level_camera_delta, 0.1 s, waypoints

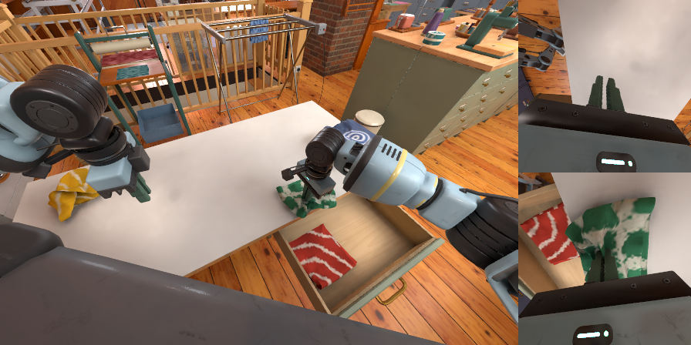R 153 494 314, 0 100 -1, -46 1 89, 4. L -248 327 215, -2 100 -1, -32 0 95, 9. Base. Head 12 50. Camera 1317, 0 77 64, 100 0 0

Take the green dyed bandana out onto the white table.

R494500512501499501496 L500500500500501500501 B500500500 E498500
